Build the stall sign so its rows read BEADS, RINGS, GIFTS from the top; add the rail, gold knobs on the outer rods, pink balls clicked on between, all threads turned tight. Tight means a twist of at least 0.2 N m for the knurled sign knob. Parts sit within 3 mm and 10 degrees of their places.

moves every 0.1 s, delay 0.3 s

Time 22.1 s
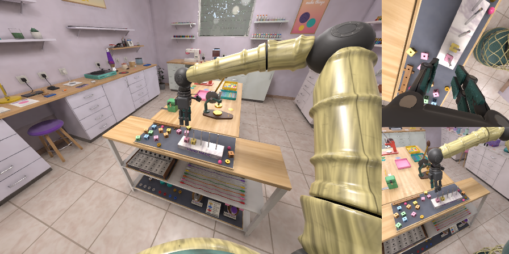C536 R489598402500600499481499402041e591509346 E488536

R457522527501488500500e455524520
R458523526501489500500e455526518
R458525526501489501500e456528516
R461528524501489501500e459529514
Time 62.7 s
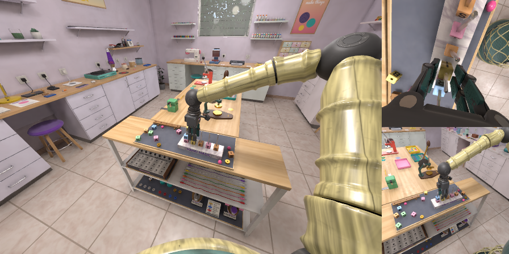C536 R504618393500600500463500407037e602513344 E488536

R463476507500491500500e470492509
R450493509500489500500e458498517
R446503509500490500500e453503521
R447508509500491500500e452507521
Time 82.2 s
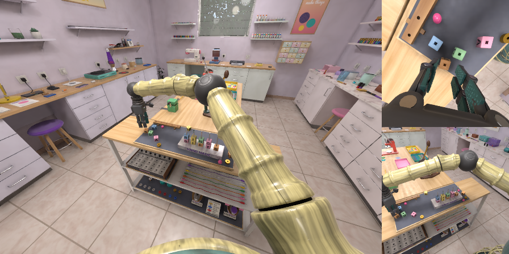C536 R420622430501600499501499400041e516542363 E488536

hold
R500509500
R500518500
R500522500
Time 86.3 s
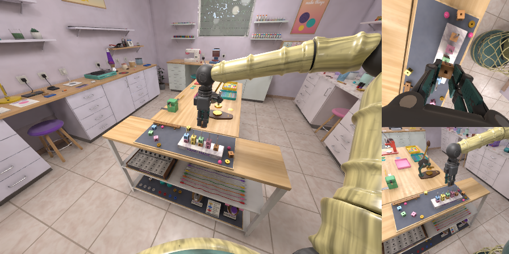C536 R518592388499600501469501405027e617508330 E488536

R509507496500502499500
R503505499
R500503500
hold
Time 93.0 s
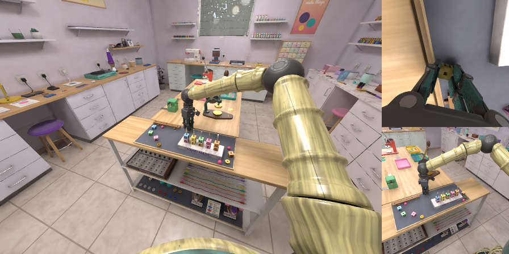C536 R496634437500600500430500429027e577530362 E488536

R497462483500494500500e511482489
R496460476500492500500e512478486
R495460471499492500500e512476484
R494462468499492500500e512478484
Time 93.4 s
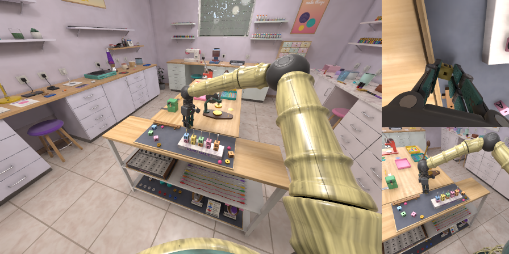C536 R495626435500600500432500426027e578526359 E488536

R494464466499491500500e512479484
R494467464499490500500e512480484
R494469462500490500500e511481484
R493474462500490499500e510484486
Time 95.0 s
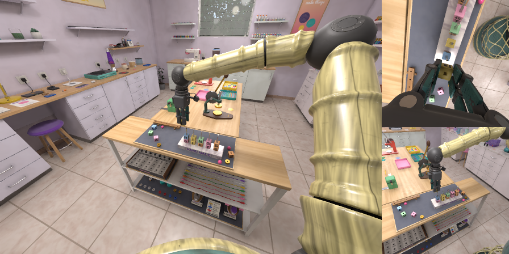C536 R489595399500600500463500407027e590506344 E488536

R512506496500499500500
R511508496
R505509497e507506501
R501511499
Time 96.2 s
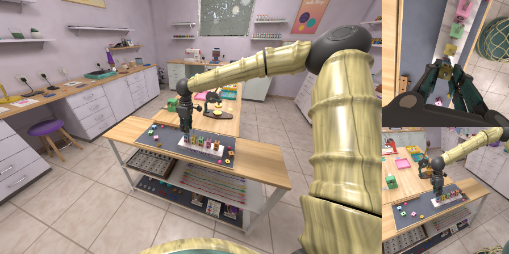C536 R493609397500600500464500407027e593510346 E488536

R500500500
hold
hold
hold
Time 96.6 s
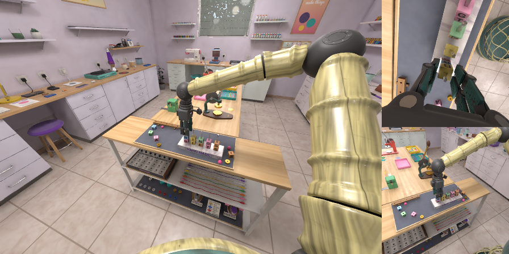C536 R493612397500600500463500407036e593512347 E488536

R499488500500500500504
R498477501
R491470505e495492496
R482471511500499500500e485494501
R470484521500498500500e470499510
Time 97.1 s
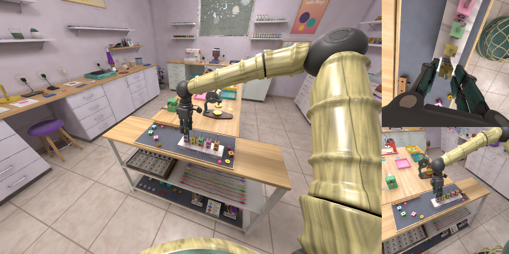C536 R493609397500600500464500407041e593511346 E488536

R459499528e457507519
R455510531500499499500e452513522
R456514530500498500500e452516520
R457515529e453518518
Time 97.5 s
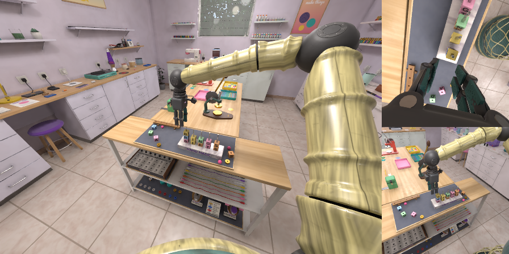C536 R483600404500600500465500406041e587509347 E488536

R457516529501499500500e453521517
R457518530501498500500e452524516
R457520529e452526514
R457521529501499501500e452528512
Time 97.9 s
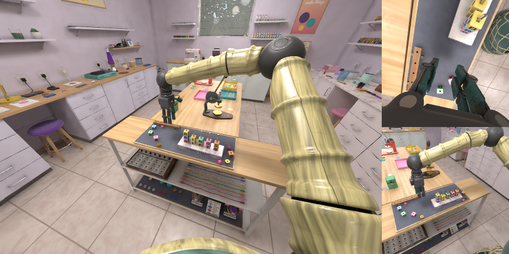C536 R465605417500600499467499406041e566515356 E488536

R458522528501499501500e451530510
R460524527501498500500e452533507
R465523524e456533505
R474520518502499500500
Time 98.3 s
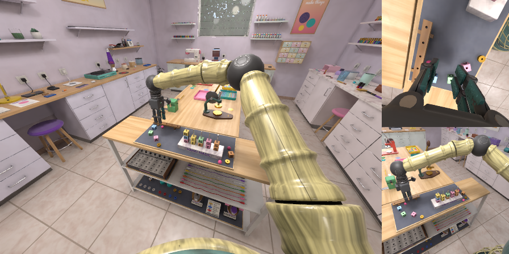C536 R446613430500600499469499405041e544527363 E488536

R485516511502499501500
R493509505501499501500
R499504502
R500501500
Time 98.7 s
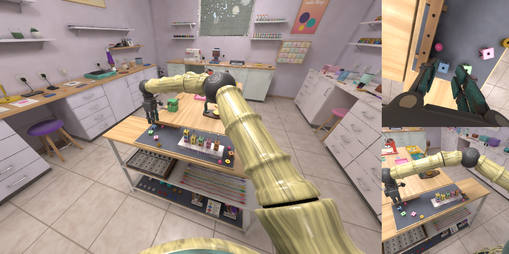C536 R433622439500600499471500404041e526540365 E488536

hold
hold
hold
R500509500
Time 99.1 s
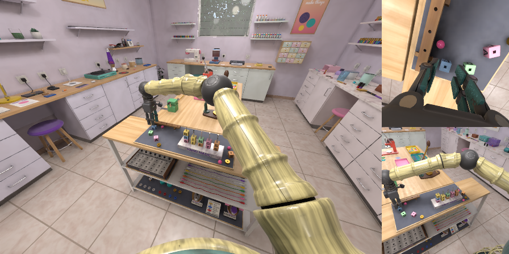C536 R432624440500600500472500404041e523543365 E488536

R500518499
R499522499
R500519500
R500512500
R500506500
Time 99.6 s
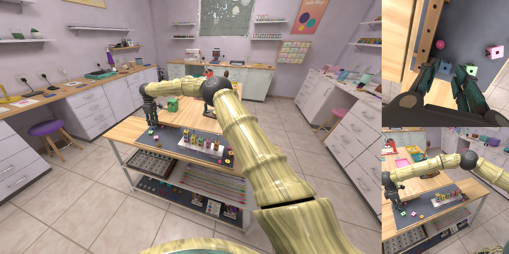C536 R432627440500600500472500404040e523544366 E488536

hold
hold
R500500499500501500460
hold
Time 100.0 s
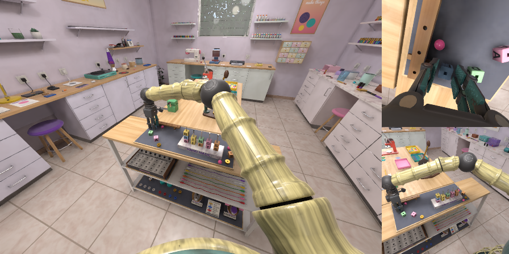C536 R432633440500600500472500404041e523547366 E488536

hold
hold
hold
hold
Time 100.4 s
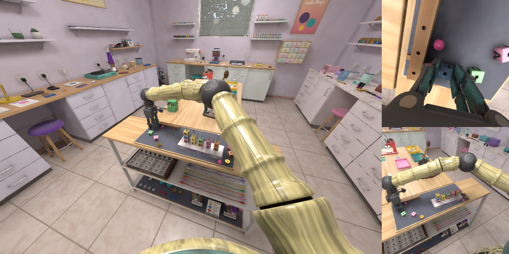C536 R432634440500600500471500404027e523547366 E488536

R505490496e509493500
R512481491e519484500
R524473485500501500500e532473498
R533471479e541465495
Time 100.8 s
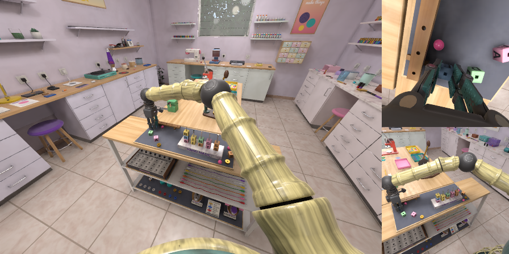C536 R433634440500600500471500404027e523547366 E488536

R538470476500501500500e546464493
R540470474499502500500e548467491
R541471473e548469489
R541473473499501499500e546472487
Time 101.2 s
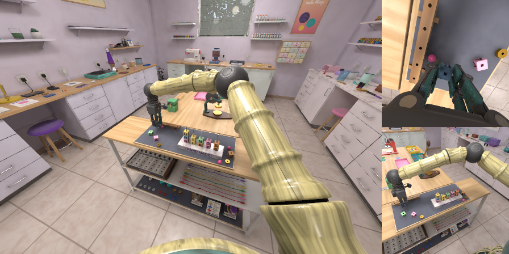C536 R443622432500600501470501405027e536536365 E488536

R541474473499501499500
R542475472
R543476472499501500500
R543477472499502499500e546481480
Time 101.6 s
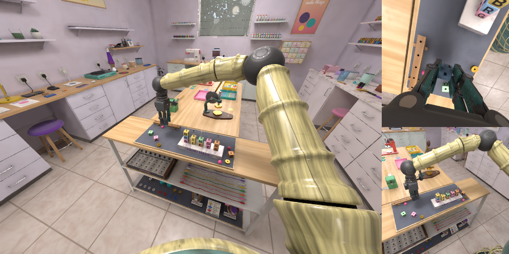C536 R461610421500600501468501405027e557521360 E488536

R543478472499502499500e546485479
R543479472e546486477
R542481472499501500500e545489477
R539485474499502500500e541492478
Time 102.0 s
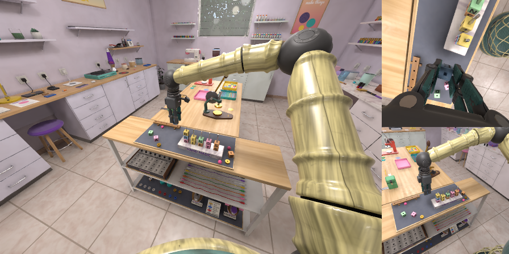C536 R479600409500600501466501406027e577511352 E488536

R530494481e530497484
R520502488499501499500e519500491
R509505494
R502504498
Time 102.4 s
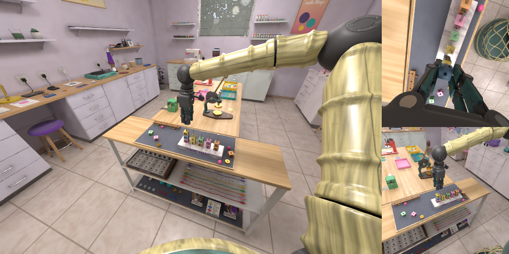C536 R494593398499600501464501407027e597506341 E488536

R500502500
R500501500
R500501500
hold
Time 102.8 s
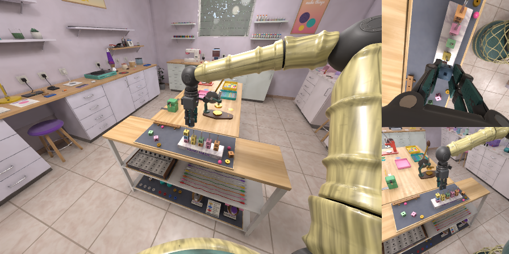C536 R500595395500600500464500407027e602506339 E488536

hold
hold
R505504497
R510508495
R510510496
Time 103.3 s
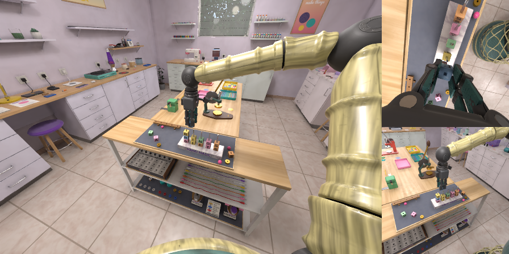C536 R500595395500600500464500407027e602506339 E488536

R505509498
R501510499
R500512499
R500517499e499507506
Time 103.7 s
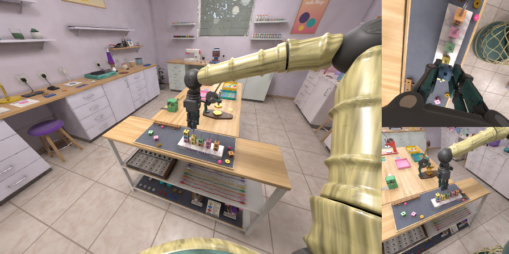C536 R503598393500600500463500407027e604507338 E488536

R500521500e499509507
R499522500e498509507
R499519500e498507506
R500512500e498504504
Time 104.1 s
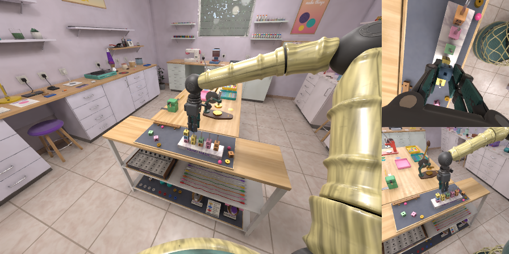C536 R504603393500600500464500407027e604509340 E488536

R500506500500501500510e499502502
R500502499500500500509
hold
R499500500500500500500
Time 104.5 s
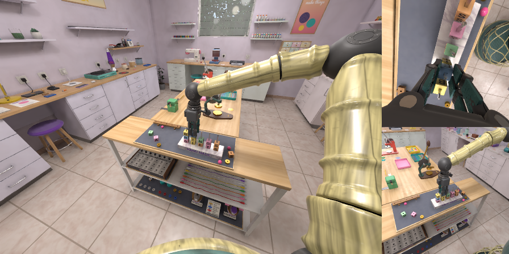C536 R504611393500600500464500407027e604512342 E488536

hold
hold
hold
R500489499500500500504
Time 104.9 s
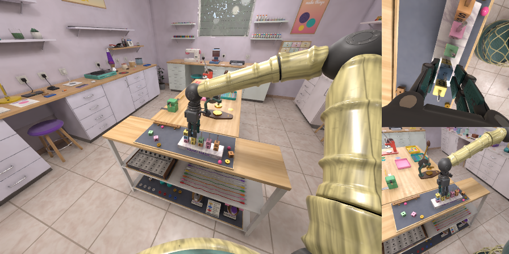C536 R504613393500600500463500407036e604512342 E488536

R499478500
R495467501500497500500e500491493
R488464503500494500500e495491496
R474476507500490500500e480494506
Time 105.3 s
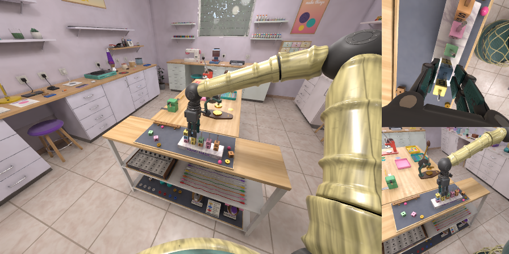C536 R504611393500600500463500407037e604512342 E488536

R459491510500487500500e465499516
R451505512500487499500e457505522
R451512512500487500500e455509523
R453515512500488501500e457512521
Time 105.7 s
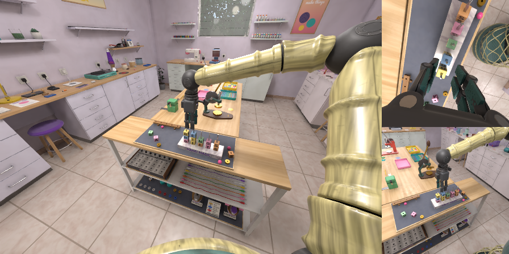C536 R498598395499600500471500404041e600508341 E488536

R454517512500489501500e458514520
R454520511501489500500e458516519
R454522511501488500500
R455524511501488501500
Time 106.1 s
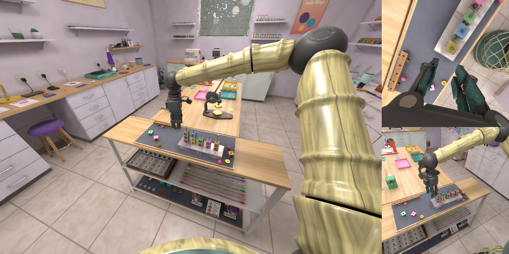C536 R477601400500600499490499400041e581511351 E488536

R457525511501489501500
R462526510500489501500e465524514
R467526509500489501500e470525513
R478522506501492501500e479519509
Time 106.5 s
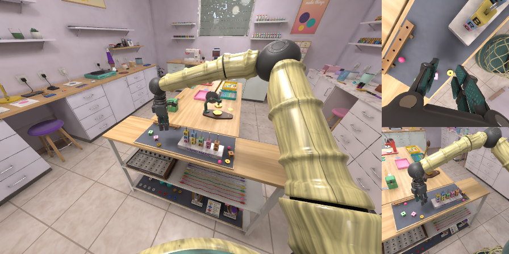C536 R458610405501600500508500400041e562519358 E488536

R487517503501494500500
R495509501
R499505500
hold
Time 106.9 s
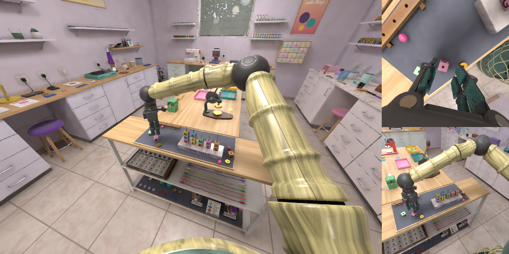C536 R444621409500600499523499403041e549528363 E488536

hold
hold
R500509500
R500519500
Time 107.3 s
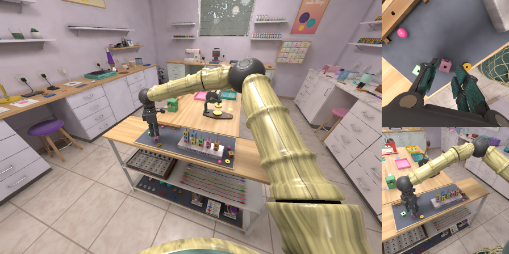C536 R442624409500600500525500403041e547530364 E488536

R500522500
R500518500e500511504
R500512500
R500508500
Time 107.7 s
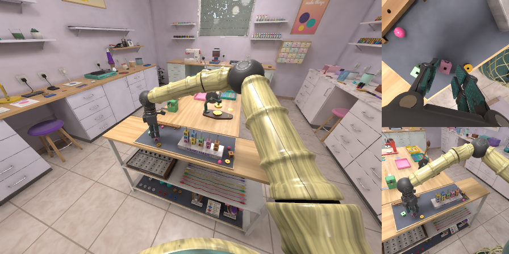C536 R442628409500600500525500403041e546531365 E488536

hold
hold
R500499500500500500460
hold
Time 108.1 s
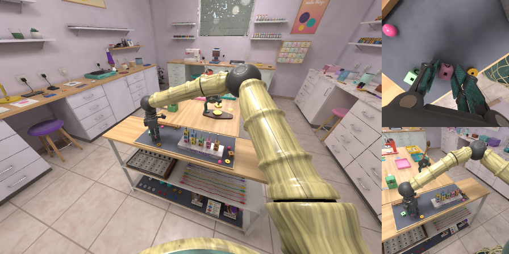C536 R442634409500600500525500403041e546535366 E488536

R500500500
hold
hold
hold
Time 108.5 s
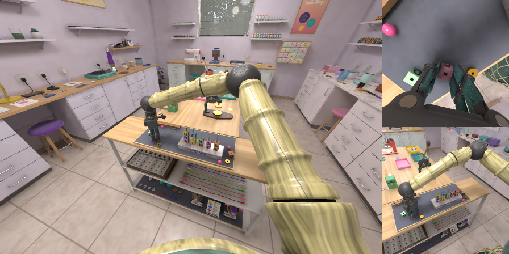C536 R442634409500600500525500403028e546535366 E488536

R502490499500502500500
R506478498500504500500
R514466496500506500500
R522461494500507500500e526476490
R530460492500509500500e534475488
